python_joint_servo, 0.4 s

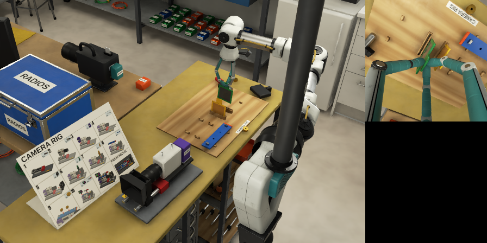R joints 121 79 -119 90 95 -90 -80, 496 -618 164, 2 1 -100, 1 100 1, 1, tips 0 -9 199, 5 4 199, -4 3 199. Torso joints 401. Base. Camera -286 839 1300, 44 -63 -64, -82 -58 1
arm.servo_j([2.120, 1.382, -2.070, 1.573, 1.663, -1.570, -1.389])
arm.gripper.move(0.001)
arm.move_thumb(0.000, -0.009, 0.199)
arm.move_index(0.005, 0.004, 0.199)
arm.move_middle(-0.004, 0.003, 0.199)
torso.move(0.401)
base.move(0.000, 0.000, 0.000)

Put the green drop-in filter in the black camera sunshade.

arm.servo_j([2.240, 1.477, -1.943, 1.916, 1.514, -1.686, -1.144])
arm.gripper.move(0.000)
arm.move_thumb(0.000, -0.001, 0.197)
arm.move_index(-0.003, -0.002, 0.195)
arm.move_middle(0.004, -0.003, 0.195)
